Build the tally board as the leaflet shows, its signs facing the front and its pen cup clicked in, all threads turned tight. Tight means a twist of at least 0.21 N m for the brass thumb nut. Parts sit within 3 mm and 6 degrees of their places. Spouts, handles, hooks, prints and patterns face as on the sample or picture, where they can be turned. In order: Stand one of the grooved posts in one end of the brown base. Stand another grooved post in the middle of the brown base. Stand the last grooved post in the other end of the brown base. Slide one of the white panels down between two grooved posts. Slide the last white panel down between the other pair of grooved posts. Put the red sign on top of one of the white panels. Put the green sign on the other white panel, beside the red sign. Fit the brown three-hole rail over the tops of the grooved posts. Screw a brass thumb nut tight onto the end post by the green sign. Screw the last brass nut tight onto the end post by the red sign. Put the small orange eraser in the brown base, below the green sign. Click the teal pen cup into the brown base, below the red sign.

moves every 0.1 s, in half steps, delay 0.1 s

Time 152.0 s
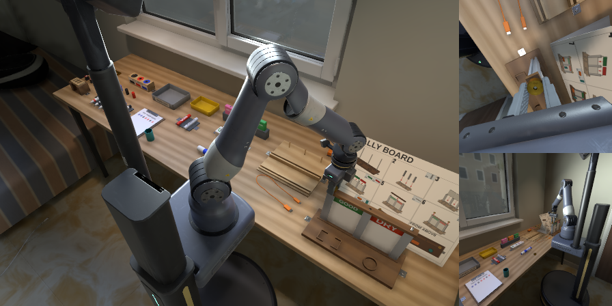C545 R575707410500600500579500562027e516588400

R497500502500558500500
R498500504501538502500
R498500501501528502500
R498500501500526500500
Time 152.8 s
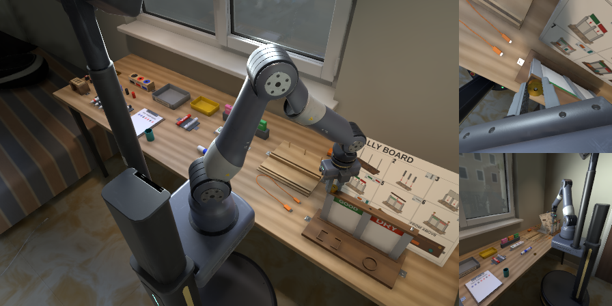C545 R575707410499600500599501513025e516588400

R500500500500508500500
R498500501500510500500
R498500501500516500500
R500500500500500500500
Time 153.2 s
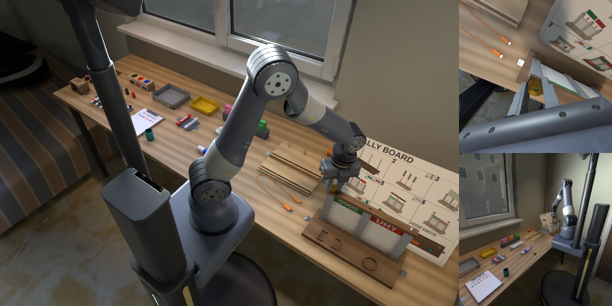C545 R575707410499600500600500507025e516588400

hold
hold
hold
hold
R500500500500508500490
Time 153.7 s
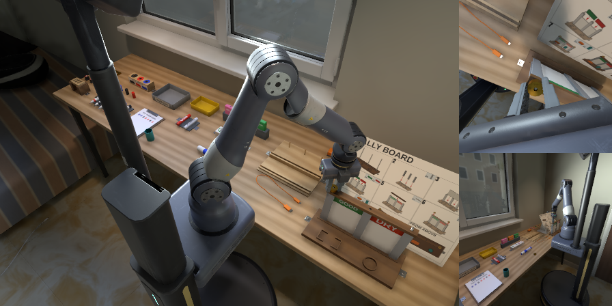C545 R575707410499600500600501508025e516588400

R500500500500518500500
R500500500500522500500
R500500500500522500500
R499500498500516500500
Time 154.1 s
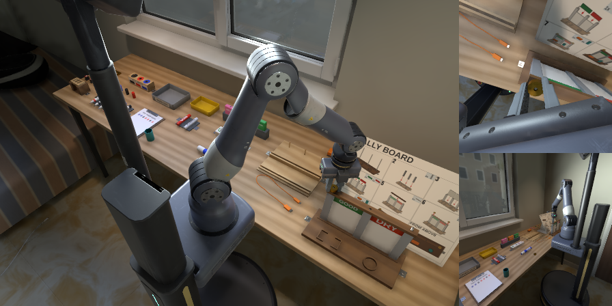C545 R575707410499600500600501496025e516588400

hold
hold
R499500498500502500517
hold
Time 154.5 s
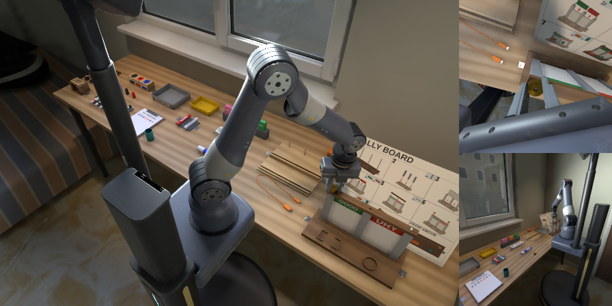C545 R575707410499600500600501492026e516588400

hold
hold
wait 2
R500492500500500500509
R500482503
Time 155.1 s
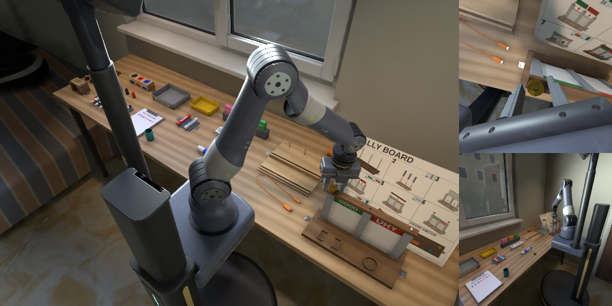C545 R575707410499600500600501491042e516588400

R497472510500498500500
R493464521500492500500
R491468543500468500500
R487478561500446500500
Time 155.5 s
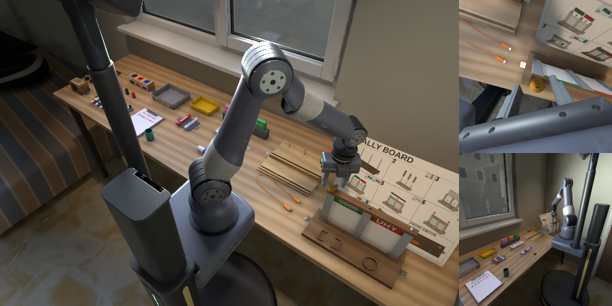C545 R575701412499600500600501494051e513586400

R484486571500436500500
R481490573500434500500
R481494573500434500500
R480498572500434500500
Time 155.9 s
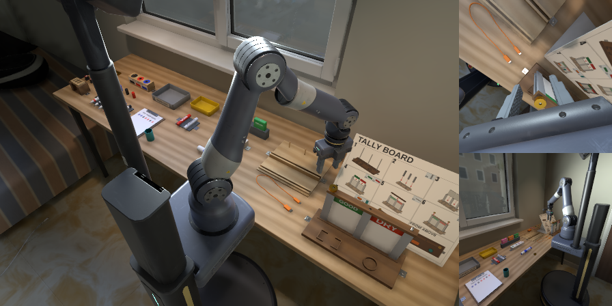C545 R572698427500600499593501538051e510585405

R477500571501434502500
R474502571501434502500
R472502571500432500500
R471504566500434500500
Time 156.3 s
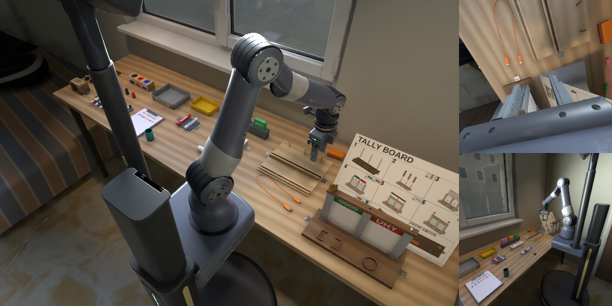C545 R567698443500600499562501578051e509586411

R467504569501434502500
R465506566501434502500
R461506564500434500500
R457506562502434499500
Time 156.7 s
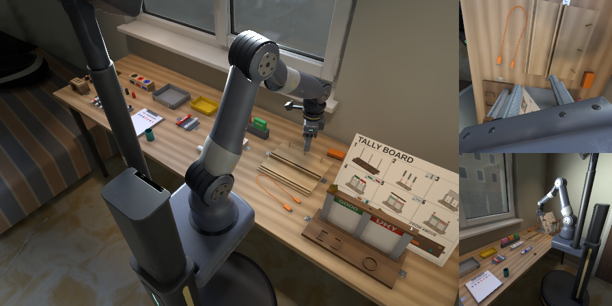C545 R560699458500600499516501599051e507587418

R454506559503434500500
R452508555501434502500
R450508552500434500500
R445506550500434500500
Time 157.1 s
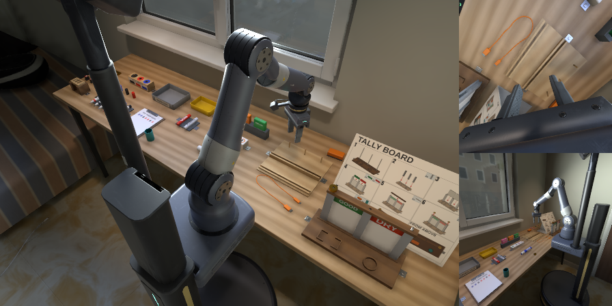C545 R550700471500600499466501594051e505588424

R440506547500434500500
R438506541501434502500
R436508535501434502500
R432508530500434500500
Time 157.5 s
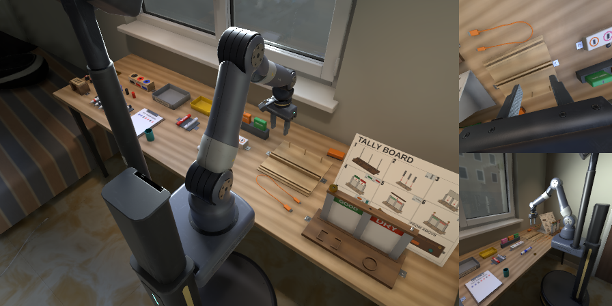C545 R539702481501600499429501571051e500589428

R431506526500434500500
R428506521501432502500
R426506515501434502500
R426506510500436500500
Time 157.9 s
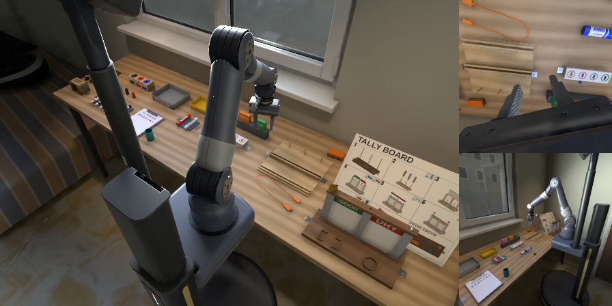C545 R522704488501600500402501521051e494588431

R425508508500434500500
R426508502500434500500
R425508498501432502500
R427506494500434503500
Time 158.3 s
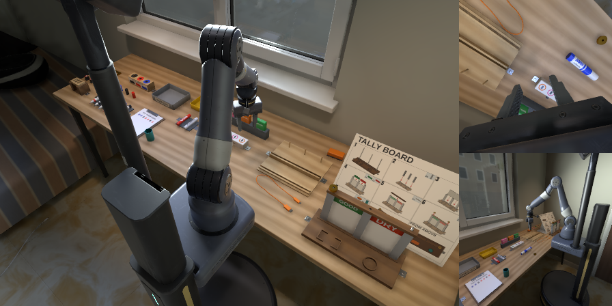C545 R505706490501600500404501471051e488587432

R426508490498434501500
R425508488500434500500
R426510484501434502500
R428510483501434502500
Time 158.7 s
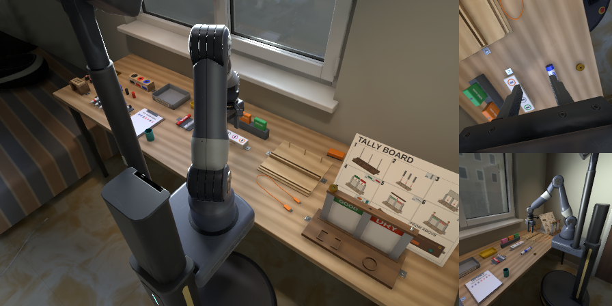C545 R489708489501600500431500428051e481586431

R428512480500434500500
R430512479500436500500
R430514476501434502500
R432518475500434503500
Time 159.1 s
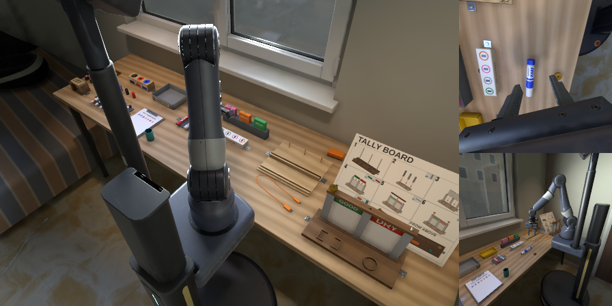C545 R473710485501600500474501403051e475586430

R435520475498436501500
R436526474500436500500
R446534476501438502500
R460542481501442502500
